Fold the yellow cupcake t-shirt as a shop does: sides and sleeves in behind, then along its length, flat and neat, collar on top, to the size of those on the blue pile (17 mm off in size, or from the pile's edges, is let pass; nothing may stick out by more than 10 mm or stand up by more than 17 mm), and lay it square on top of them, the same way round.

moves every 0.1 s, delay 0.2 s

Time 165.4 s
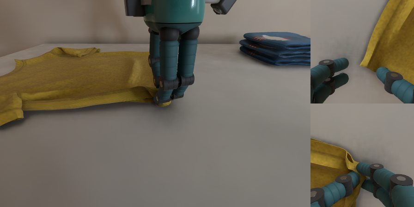C537 R503527291500600500534500406000t500490644i512500646m488504646e575452303 L510524363499600503407500463040t500529646i512472647m488473647e468460301 E500537

L494481496501511501500t500526500i500473500m500473500
L491480494502513500500t500528499i500472499m500476500
L489480491502514500500t500524499i500480500m500476499
L487480489502514501500t500515499i500486499
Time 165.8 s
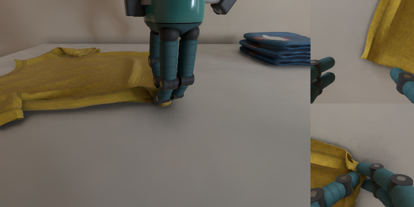C537 R503527291500600500534500406000t500490644i512500646m488504646e575452303 L510515362499600505403500476084t500551646i512451647m488450647e463454302 E500537

L485481488501515501500i500492499
L483480488501516501500t500502500
L483479488501516501500
L484477488500516502500i500499500
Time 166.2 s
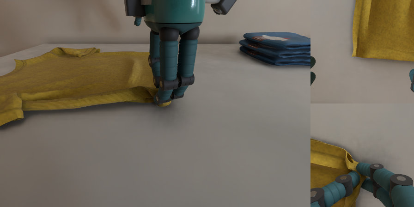C537 R503527291500600500534500406000t500490644i512500646m488504646e575452303 L504507358499600508400499498126t500574645i512428647m488427646e449447304 E500537

L484477488498516504500
L484476488497516505500
L484476488497516506500
L483476488497517506500
